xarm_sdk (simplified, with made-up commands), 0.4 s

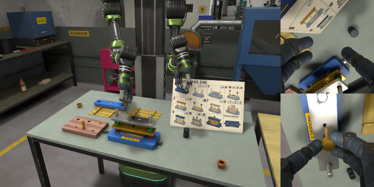R 652 93 1096, -9 0 -100, -99 4 9, 9, tips 0 -15 145, 12 11 146, -12 12 146. L 462 340 1123, 0 0 -100, 77 64 0, 41, tips 0 29 145, 12 -28 146, -12 -29 147. Base. Camera 1504 453 1540, -87 -29 -40, -31 95 -2
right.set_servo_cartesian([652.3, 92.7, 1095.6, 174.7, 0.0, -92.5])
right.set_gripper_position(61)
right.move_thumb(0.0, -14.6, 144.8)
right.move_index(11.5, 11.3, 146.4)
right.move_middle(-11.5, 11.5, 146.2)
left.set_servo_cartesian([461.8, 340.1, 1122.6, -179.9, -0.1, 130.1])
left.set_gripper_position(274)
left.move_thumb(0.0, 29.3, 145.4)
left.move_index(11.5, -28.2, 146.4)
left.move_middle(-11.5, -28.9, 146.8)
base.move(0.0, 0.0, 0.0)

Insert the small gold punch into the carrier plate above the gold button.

right.set_servo_cartesian([651.4, 91.9, 1082.2, 175.7, 0.4, -92.5])
right.set_gripper_position(0)
right.move_thumb(0.0, -5.1, 141.3)
right.move_index(11.5, 2.7, 142.7)
right.move_middle(-11.5, 2.8, 142.5)
left.set_servo_cartesian([461.5, 340.2, 1122.6, -179.9, -0.1, 130.1])
left.move_thumb(0.0, 29.4, 145.4)
left.move_index(11.5, -27.8, 146.3)
left.move_middle(-11.5, -29.0, 146.7)
base.move(0.1, -0.1, 0.0)
